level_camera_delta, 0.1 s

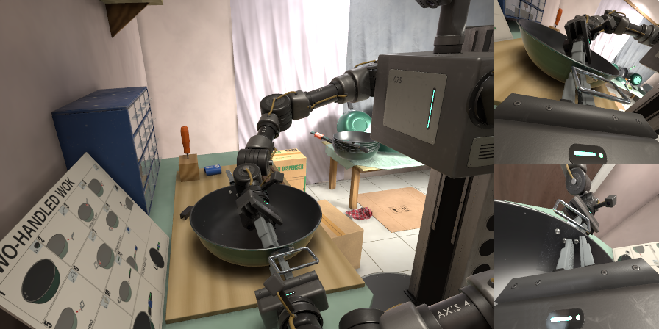R 31 389 525, 21 29 -94, -59 -72 -35, 13. L 40 404 490, -16 -1 99, 96 -23 15, 7. Base. Camera 475, -2 36 93, 100 5 0

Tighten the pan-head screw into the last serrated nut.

R500500500488484551500 L500500500500500500493 B500500500
